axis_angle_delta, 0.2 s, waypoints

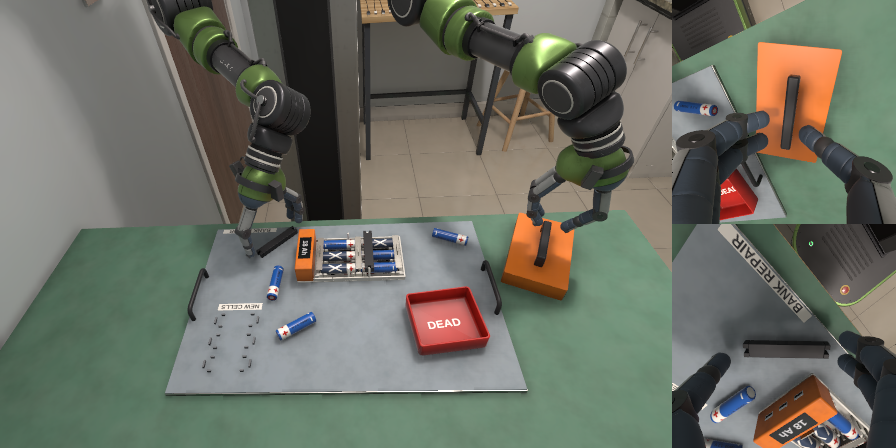R 393 -48 42, 1 0 -100, -79 61 -1, 101, tips 0 -60 145, 12 58 147, -12 58 146. L 438 440 99, -6 -13 -99, 41 90 -15, 27, tips 0 23 146, 12 -22 146, -12 -22 146. Base. Camera 923 120 574, -71 -6 -70, -3 100 -6

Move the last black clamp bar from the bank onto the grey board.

right position: 0.8 3.2 2.6; rotation: -0.01 0.01 1.00 5.7; gripper: 10.1; index: 0.0 0.0 0.0; middle: 0.0 0.0 0.0
left position: 0.0 0.0 0.0; rotation: -0.51 0.80 -0.32 0.1; thumb: 0.0 0.0 0.0; index: 0.0 0.0 0.0; middle: 0.0 0.0 0.0
base: -0.1 -0.1 0.0
